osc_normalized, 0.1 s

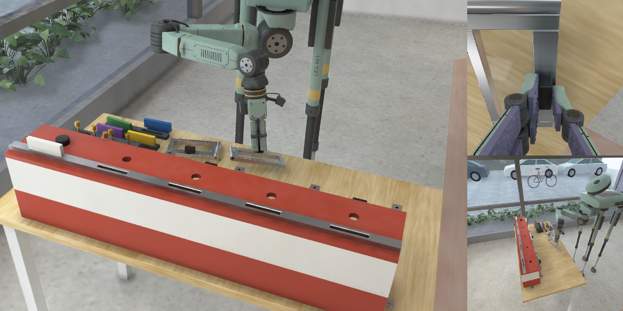R 584 55 835, 17 16 -97, -91 -36 -21, 13. Base. Camera 1853 359 1679, -79 -24 -56, -30 95 2

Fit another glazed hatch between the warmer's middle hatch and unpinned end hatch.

[0.059, 0.034, 0.028, -0.090, -0.112, 0.141, 1.00, 0.000, 0.000, 0.000]
